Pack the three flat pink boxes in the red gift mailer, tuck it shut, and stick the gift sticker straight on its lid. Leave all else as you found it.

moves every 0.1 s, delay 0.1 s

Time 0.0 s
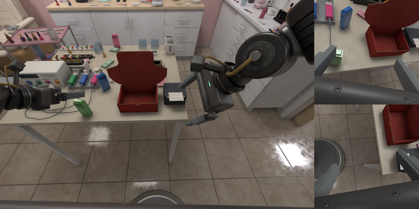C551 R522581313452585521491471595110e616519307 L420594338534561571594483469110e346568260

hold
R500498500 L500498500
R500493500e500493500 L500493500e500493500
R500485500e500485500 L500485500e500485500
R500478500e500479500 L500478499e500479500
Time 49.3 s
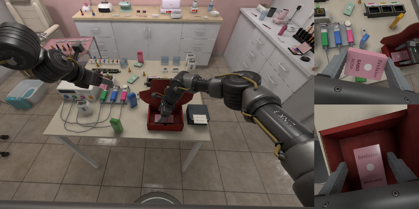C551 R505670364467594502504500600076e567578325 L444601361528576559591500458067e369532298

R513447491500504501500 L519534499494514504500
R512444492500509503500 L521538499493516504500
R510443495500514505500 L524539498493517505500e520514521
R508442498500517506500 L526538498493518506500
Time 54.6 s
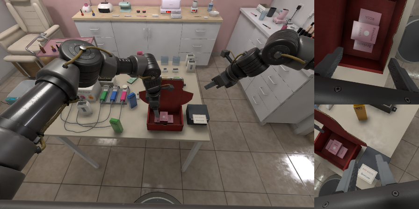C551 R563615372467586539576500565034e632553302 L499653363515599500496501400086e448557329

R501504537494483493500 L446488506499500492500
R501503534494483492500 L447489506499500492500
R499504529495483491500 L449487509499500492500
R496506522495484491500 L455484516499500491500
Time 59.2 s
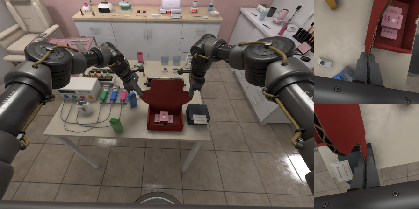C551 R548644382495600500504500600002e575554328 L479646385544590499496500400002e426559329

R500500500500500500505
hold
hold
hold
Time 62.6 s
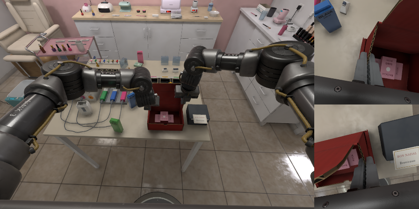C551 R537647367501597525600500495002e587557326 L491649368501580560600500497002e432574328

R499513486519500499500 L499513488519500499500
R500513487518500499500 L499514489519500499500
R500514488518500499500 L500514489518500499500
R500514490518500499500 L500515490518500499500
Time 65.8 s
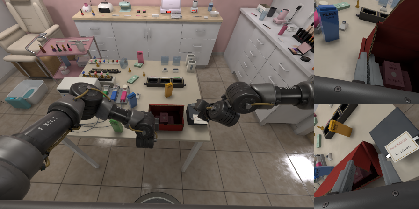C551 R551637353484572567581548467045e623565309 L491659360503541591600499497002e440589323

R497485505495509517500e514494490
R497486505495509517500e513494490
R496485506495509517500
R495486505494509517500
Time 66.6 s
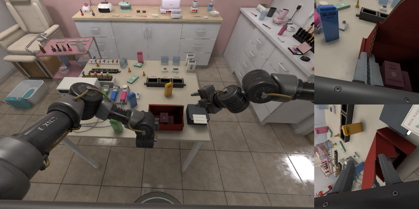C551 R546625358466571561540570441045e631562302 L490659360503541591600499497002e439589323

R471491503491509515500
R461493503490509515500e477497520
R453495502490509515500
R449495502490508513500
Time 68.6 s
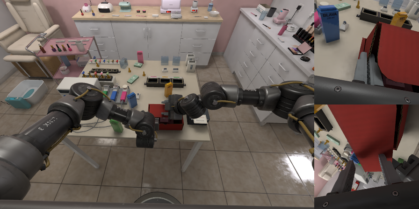C551 R509642357452571551497557418046e605580315 L490659361502540591600500498002e440590323

hold
hold
hold
L501500498500501499523
hold
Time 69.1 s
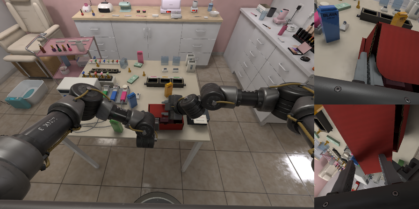C551 R509643357452571551497557418046e605580315 L490659361502540591600500498002e440590323

hold
hold
hold
hold
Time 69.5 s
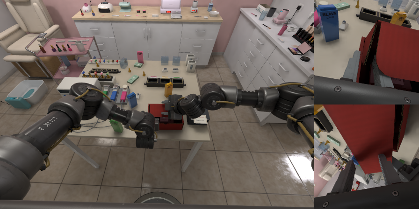C551 R509643357452571551497557418045e605580315 L491659360503540591600499497025e440589323

L500498495
L500494486
L494490480497500500500
L485487479492500500500
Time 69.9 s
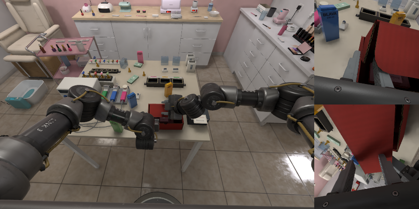C551 R509643357452571551497557418045e605580315 L491658357503541591600499497025e433596320

L477486484488501501500
L474487491486504501500
L479490498486508501500e455486497
L487493502487512501500e470445523
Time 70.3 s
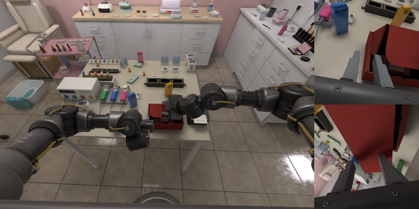C551 R509643357452571552497557418045e606580315 L483653351504554584600500495025e416605313

L492496505488515502500e482416533
L493499507488516503500e483420525
L494500508489516503500e480443510
L497500507490517503500
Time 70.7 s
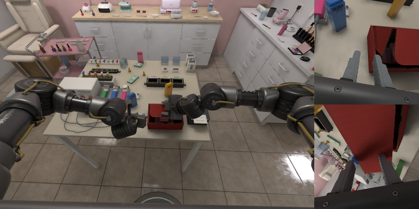C551 R509643357452571551497557418045e605580315 L479651353517568572597500477025e406578321

L498500507491518503500
L499501508492518504500
L500502508492518504500
L501503508493518504500
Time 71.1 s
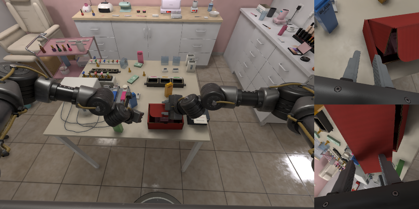C551 R509643357452571552497557418045e606580315 L478651356530578555587501451025e398566321

L501504507494518504500
L501504507495518504500
L502505508495518504500
L503506508495518504500e509491505
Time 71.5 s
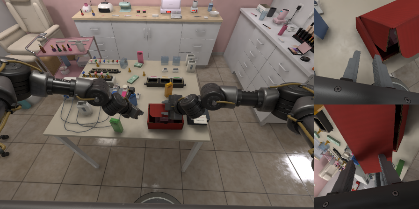C551 R509643357452571551497557418045e606580315 L478653359537583541574500433025e398564321

L504507508496519504500
L505507508497519504500
L505508507498519504500
L505508508498518504500
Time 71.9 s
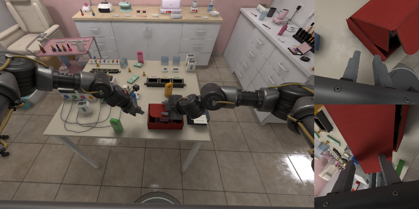C551 R509643357452571551497557418045e606581315 L480656362541588525551500414025e404561324

L505509508498518505500
L505509508499519505500
L505509508499519504500
L505508508499518504500
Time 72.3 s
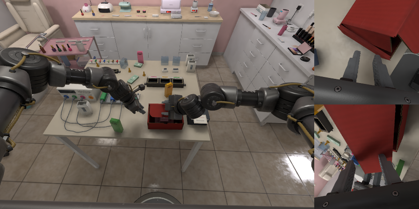C551 R509643357452571551497557418045e606581315 L482659365541590513530500405025e411561326

L505507508499516504500
L504506507500514503500
L503506505500512503500
L502505504500510502500
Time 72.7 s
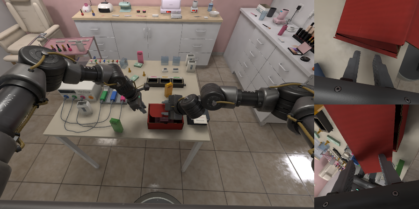C551 R509643357452571551497557418045e606581315 L483662368538592503507500400025e421561329

L501504504500507502500
hold
hold
L500500500500500500500
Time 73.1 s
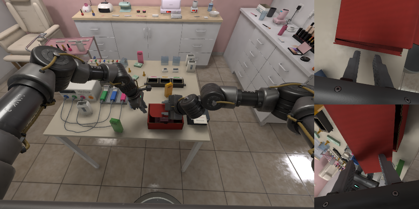C551 R509643357452571551497557418045e606581315 L484664369536593499497500400025e426562329

hold
L501501500
L505508502500499500500
L509516503500498500500
L507519502500498500500
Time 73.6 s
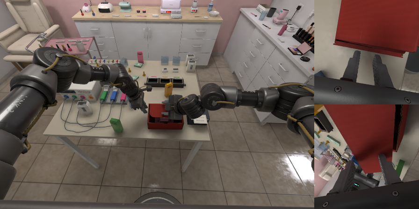C551 R509643357452571552497557418045e606581315 L486667370536593499498500400025e429565329

R500502499 L503516501
R500505495500499500500 L500510501
R499510491500498500500e503505497
R499515497500498500500e501508497
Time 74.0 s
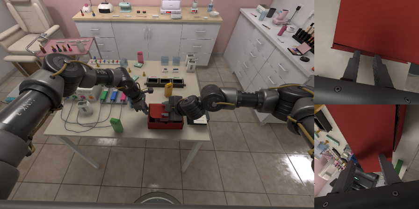C551 R509644356451571551498557418045e606581316 L487669371537593500499500400025e430567330

R500518504e499510497
R500520508e498511497
R500519509e497510498
R500519509e497510498
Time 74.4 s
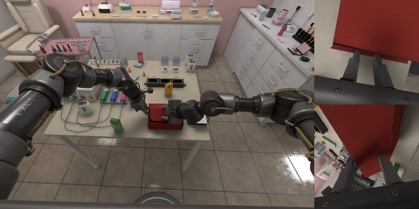C551 R509651357451571550499557418045e606585314 L487669371537593500499500400025e430567330

R500520507
R500520503 L500509500
R500520500
R500518496
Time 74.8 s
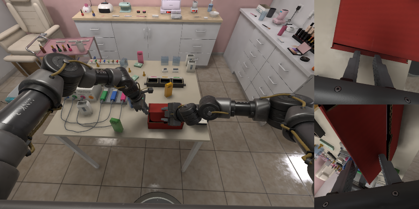C551 R509657357451571550499557418046e605589313 L487669371537593500499500400025e430567330

R500516493
R500515489
R500516488
R500517490
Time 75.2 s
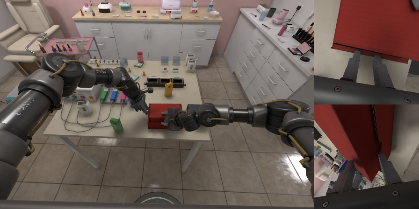C551 R509663354451571551499558419046e605593311 L487669371537593500499500400025e430567330

R500518494
R500519498
R500517500e496507498
R500511501e497502500
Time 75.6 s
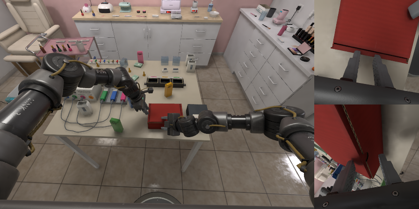C551 R509670351451571551499558418045e605598308 L487669371537593500499500400025e430567330

Re499500500
hold
hold
R500495495 L502498500500500501495
R502488487500500500500 L506489500500499500500
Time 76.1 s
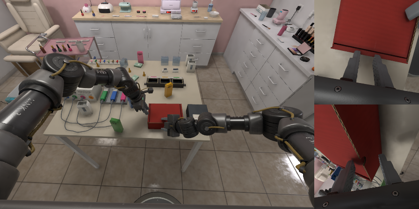C551 R509672351451571551499558419046e604599308 L487669371537593500499500400025e430567330

R511483483504499501500 L521482501500496498500
R522484481508498502500 L534481500500493496495
R533489482513497503500 L548485498500491493500
R541493486516496504500 L555490499501490492495
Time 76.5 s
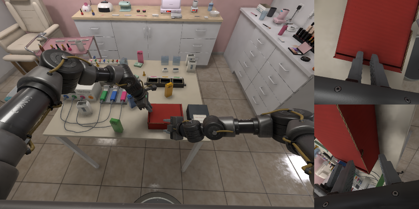C551 R513666344450568554499562421045e612598303 L495664370539592501504500400015e432564329

R547496489518497503500 L558494501501489491500
R548496491519498503500e536507457 L558494502502488491497
R549498492520498502500 L558494502502488491500
R548499495520499502500 L557493500502489491497
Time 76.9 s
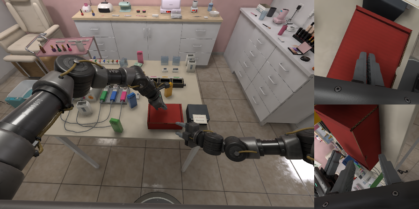C551 R530664339444552565499578437045e628602287 L517660371549587510519500402003e440569329

R550501499520500501500 L555493501503489491500
R552503503520500500500 L554493501503489492500
R551505507519500500500e510503479 L549495502503490493500
R548506509518501500500e504506485 L543497501503492493500
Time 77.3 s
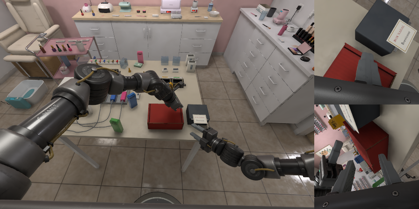C551 R550664339443532576499592460045e637603273 L539658371556580520534500406000e453574327

R543506509516502500500e500509488 L533504501503493495500
R538506508514502499500 L522509501502495496500
R532505507512502499500 L512508500
R526504506510502499500
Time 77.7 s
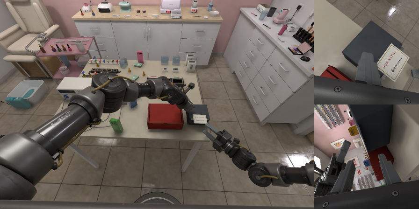C551 R569666342444514582499598482045e638606267 L554658371560575529543500410000e463580322

R516503504
hold
hold
R499500500500500500500
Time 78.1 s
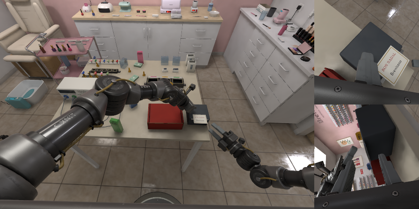C551 R576668344446507584500600491045e636609265 L555659372560574529544500410000e465581322

hold
hold
R496501506500500500495 L500507500
R491501513 L500514500
R489501516500500500495 L500517500
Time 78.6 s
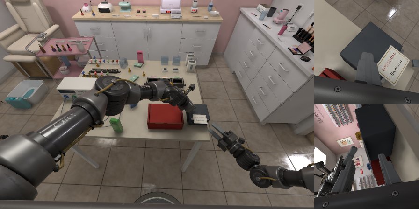C551 R575668345445507584500600491040e635610267 L555661372560574529544500410000e466583321

R490501516 L500515501
R492501513500500500495 L500513500
R493500509 L500510499
R496500505500500500495 L499506499
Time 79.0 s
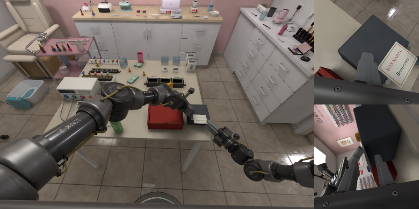C551 R572668351445507583499600491032e633611269 L555666372560574529544500410000e468586318

hold
hold
hold
hold
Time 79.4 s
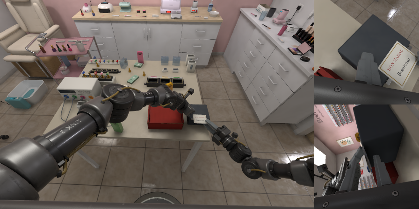C551 R571668352445507583499600492027e632611271 L555667372561574530544500410000e468586319

R500500500500500500495
hold
R500501501500500500495
hold
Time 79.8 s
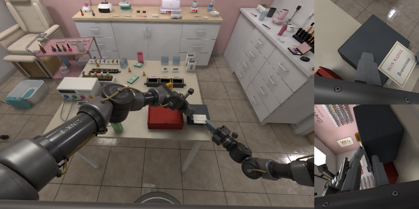C551 R571668352445507583499600492022e632611271 L555667372561574530544500410000e468586319

R500500501500500500495
hold
R500500500500500500497
hold
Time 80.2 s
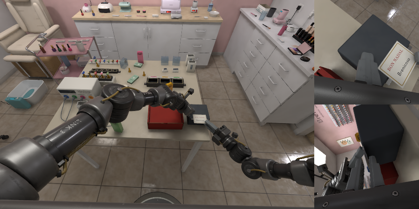C551 R571668352445507583500600492007e632611271 L555667372561574530544500410000e468586319

R500501501500500500497
hold
R501501501 L500505499
hold
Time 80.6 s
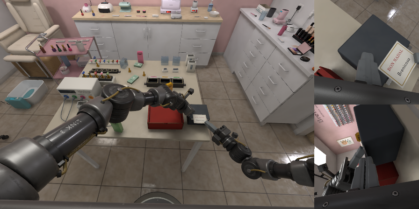C551 R571668352445506583499600492000e632612271 L555667372561574530544500410000e468587319

hold
R501499501495500500500
R501497501491500500500
R501495501489500500500
R501492501489500501500e514477506
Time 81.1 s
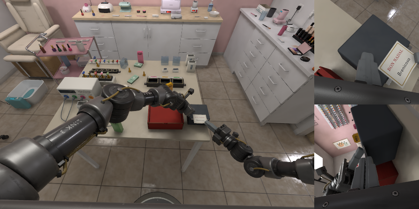C551 R571668352445513583500599484000e634608271 L555667372561574530544500410000e468586319

R501490501489500501500
R501489501489500501497 L498504499
R501487500492500501500 L493495499
R500484500 L485484500
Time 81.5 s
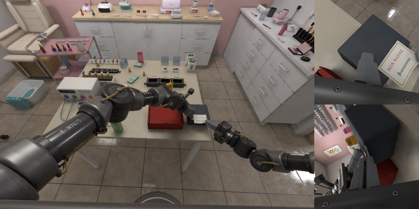C551 R570666352446528579500594467003e639600273 L555667371561574529543500410000e468586318

R497480500502500501500 L473477500500501501500
R489483500503500501500 L462478500499503502500
R481482503504500500500 L451485502498504502500
R473484505505500500500 L446491503498505503500
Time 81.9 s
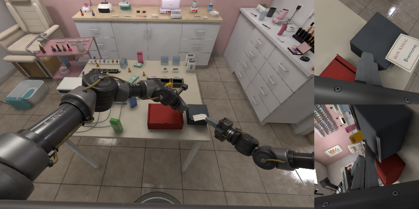C551 R568659352446526580499595468000e642596273 L543659372560575528542500409000e455580325

R464490508504499500500 L444494502499505503500
R457496509504499500500e478516520 L444493501499506503500
R451499510503499500500e472519523 L445494501498506503500
R450501511503499500500e469520522 L447494502498505503500
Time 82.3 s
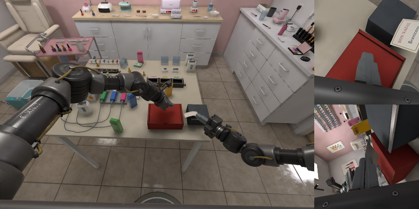C551 R553655355445522580499596474000e636600278 L521656373558578522535501406000e435573328

R451502512e467520520 L451495502499505502500
R454502511502499500500e468519518 L457496501499504502500
R458501509502499500500e470516516 L464496501499504502500
R463500508502500500500e472514514 L470496501
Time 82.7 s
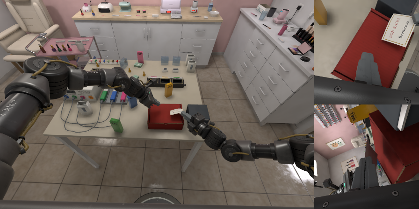C551 R534656360443519580500597477000e624607286 L502654373557580517529500404000e420568327

R469500507502500500500e475511511 L483498500500502501500
R474501505e478509509
R485501503501500500500
R495500501
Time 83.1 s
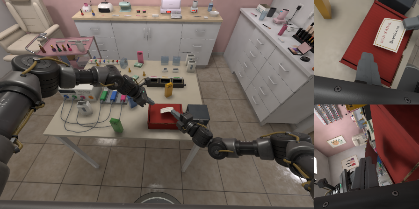C551 R521656363443517581500598479000e612613291 L496653373557581516527500404000e415566326

hold
hold
hold
R499507500501500500500 L505503498499500501500
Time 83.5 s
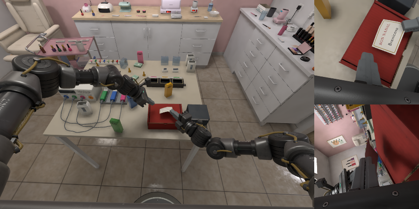C551 R521656363443517581500598479000e612613291 L496653373557581516527500404000e414566327

R498513500 L511507496499500503500
R498517500502500500500 L517510494499500505500
R499516500502500500500 L520511493499500506500
R498514499502500500500 L522512492498500506500
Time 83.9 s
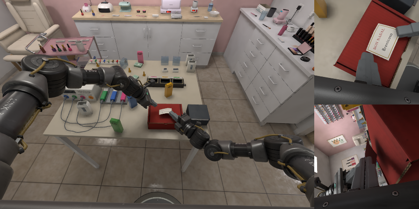C551 R520661363443515581500598481000e609616290 L501656372553584515527500404000e419566327

R498511499 L521513492498500506500
L517515493499500505500
L513516495499500504500
L508516497
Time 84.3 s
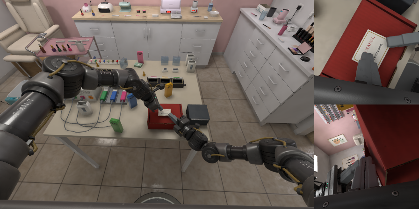C551 R519665363443514581499598483000e606619289 L508662369546588513527500404000e431568329

L504515499
L501514499
R500500500 L500510500
hold
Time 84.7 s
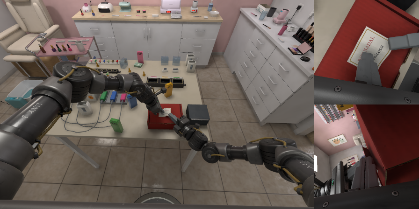C551 R520665363443514581500598482000e606619289 L510668368545588512527500404000e435573328

L500505499
hold
hold
R501499501500500500512
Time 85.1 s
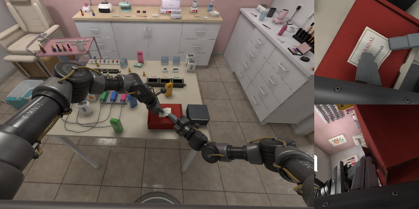C551 R520665363443514581500598482000e606619289 L510668369546588513527500404000e435573328

R501498501
R501497501
R501498499
R507499494
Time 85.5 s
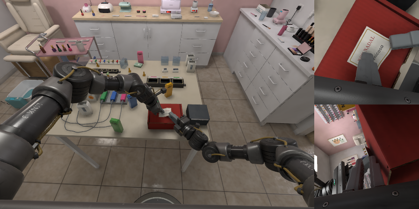C551 R520664363443514581500598483012e607619289 L510668369546588513527500404000e435573328

R515500490499500500500
R522499494495500500500
R523498504490499500500
R521497511487499500500e523473510
